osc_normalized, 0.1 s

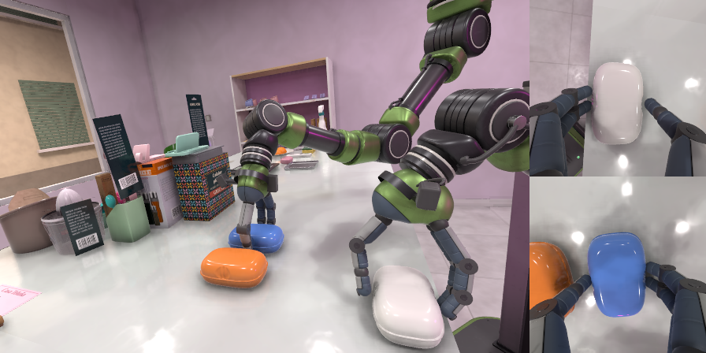R 761 -184 22, 6 -6 -100, -70 -71 0, 74, tips 0 -45 145, 12 46 147, -12 45 147. L 675 87 30, 37 22 -90, 67 -73 10, 73, tips 0 47 146, 12 -43 146, -12 -43 146. Camera 923 284 264, -37 -90 -23, -90 41 -12

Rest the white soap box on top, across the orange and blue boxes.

[-0.005, -0.002, 0.063, 0.000, 0.000, 0.000, -0.27, 0.000, 0.000, 0.000, 0.000, 0.000, 0.000, 0.000, 0.000, 0.000, -0.001, -0.003, -0.003, 0.000, 0.000, 0.000, -0.03, 0.000, -0.012, 0.000, 0.000, 0.011, 0.000, 0.000, 0.011, 0.000]
